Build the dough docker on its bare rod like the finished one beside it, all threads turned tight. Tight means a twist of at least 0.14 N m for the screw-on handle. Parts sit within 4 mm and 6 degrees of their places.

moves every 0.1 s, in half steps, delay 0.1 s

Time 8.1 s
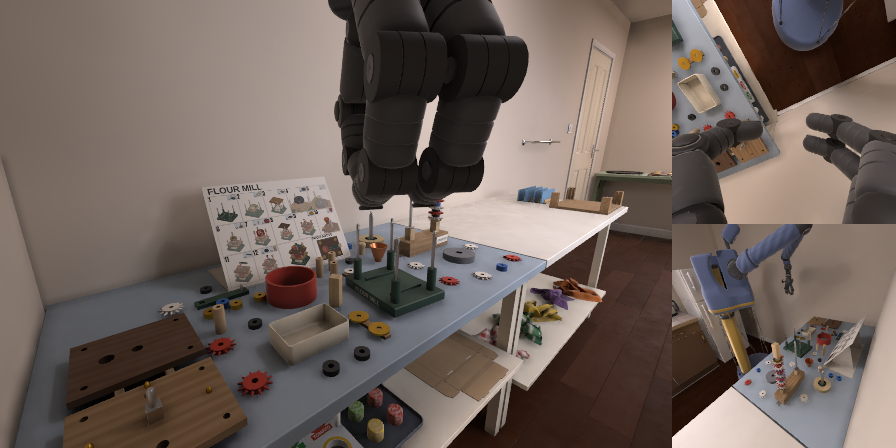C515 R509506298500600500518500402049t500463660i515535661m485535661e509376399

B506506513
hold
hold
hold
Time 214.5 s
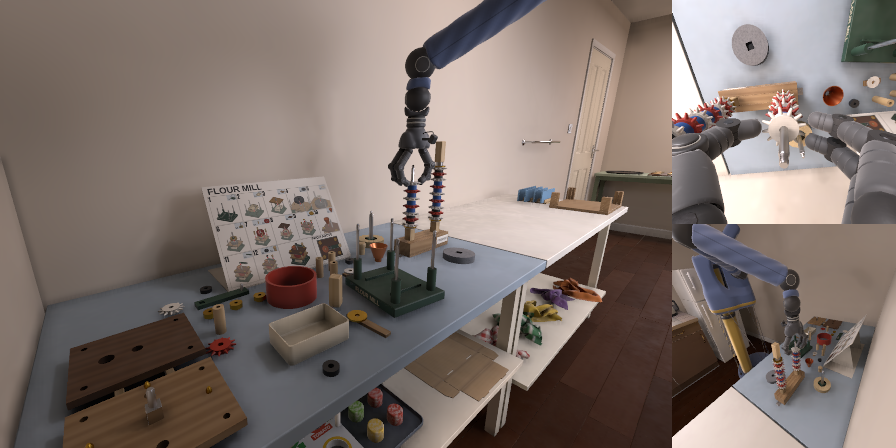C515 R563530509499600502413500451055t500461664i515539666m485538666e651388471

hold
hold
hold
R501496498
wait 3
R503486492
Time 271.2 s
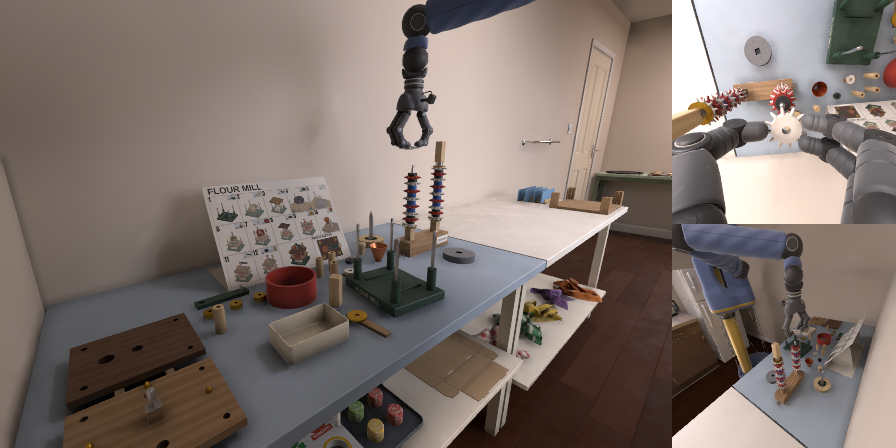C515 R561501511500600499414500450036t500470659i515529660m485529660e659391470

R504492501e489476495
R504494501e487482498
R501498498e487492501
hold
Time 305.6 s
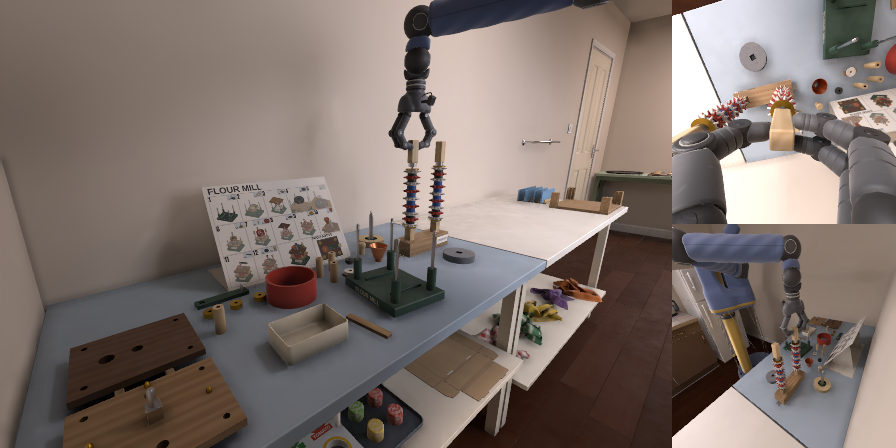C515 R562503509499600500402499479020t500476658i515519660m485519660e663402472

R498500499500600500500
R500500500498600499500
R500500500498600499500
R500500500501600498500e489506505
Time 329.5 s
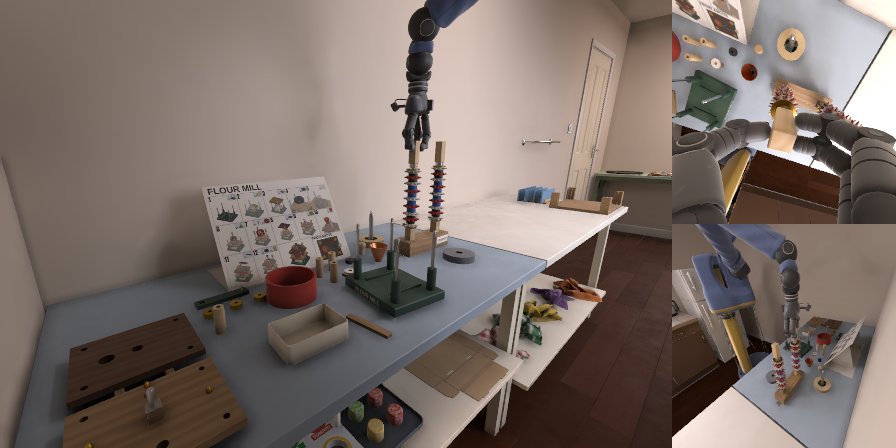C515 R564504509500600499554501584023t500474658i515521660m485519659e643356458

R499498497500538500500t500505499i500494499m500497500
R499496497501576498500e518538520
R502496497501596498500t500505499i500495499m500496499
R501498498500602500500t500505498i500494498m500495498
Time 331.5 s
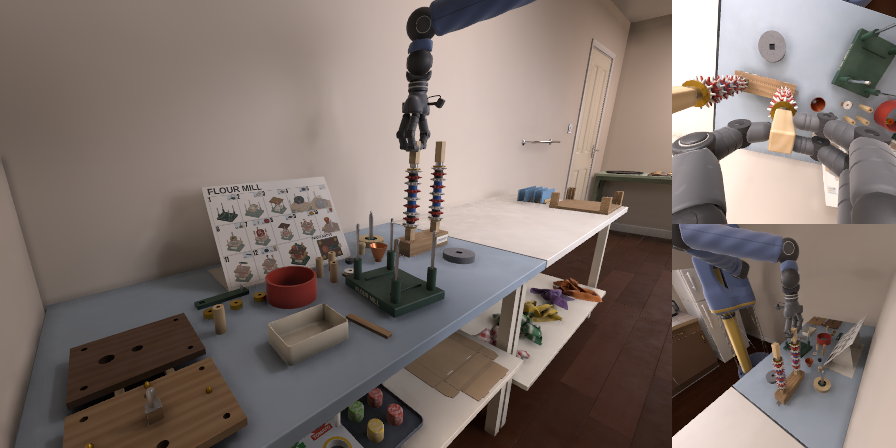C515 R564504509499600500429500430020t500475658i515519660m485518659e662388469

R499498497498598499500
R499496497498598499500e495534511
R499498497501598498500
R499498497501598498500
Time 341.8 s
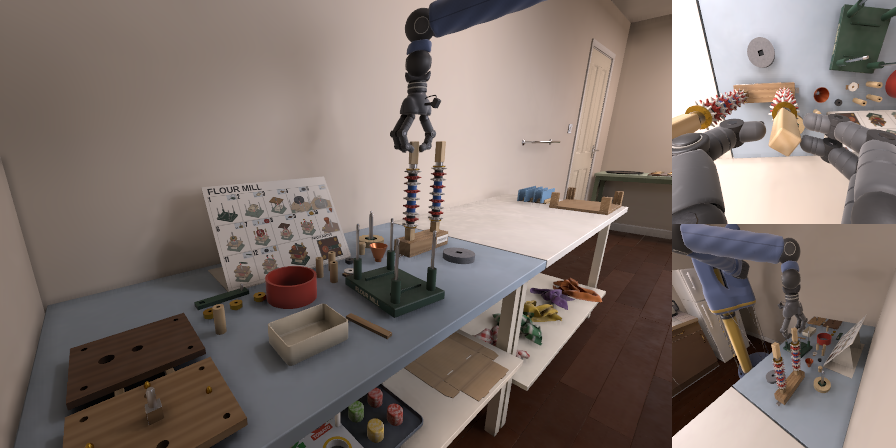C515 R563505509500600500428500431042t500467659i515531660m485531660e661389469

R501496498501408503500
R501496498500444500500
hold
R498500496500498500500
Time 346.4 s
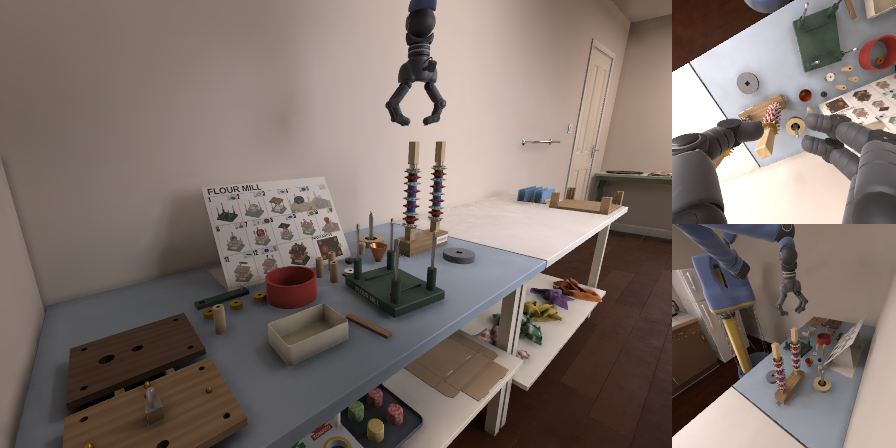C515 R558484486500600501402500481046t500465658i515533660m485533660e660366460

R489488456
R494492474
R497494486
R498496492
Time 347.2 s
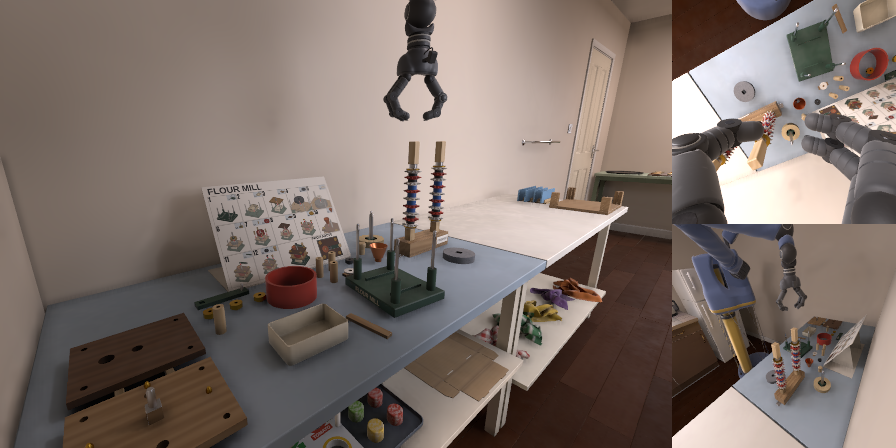C515 R555482477500600500402500481046t500465658i515533660m485533660e660366460

hold
hold
hold
hold
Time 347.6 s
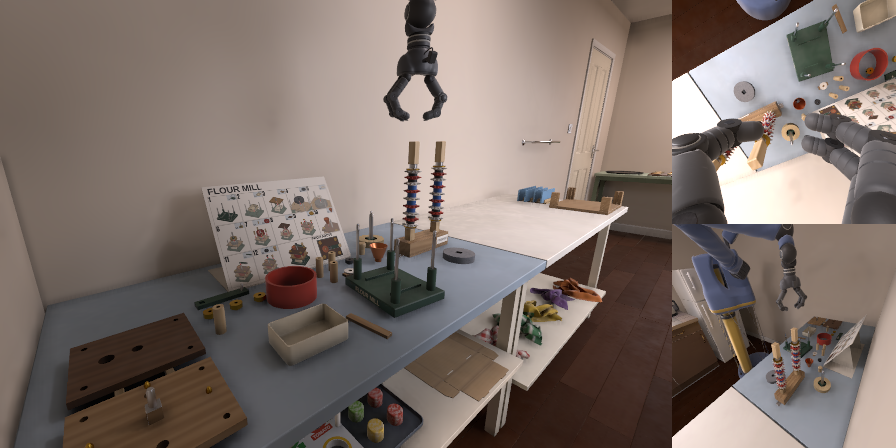C515 R555482478500600500402500481046t500465658i515533660m485533660e660366460

done
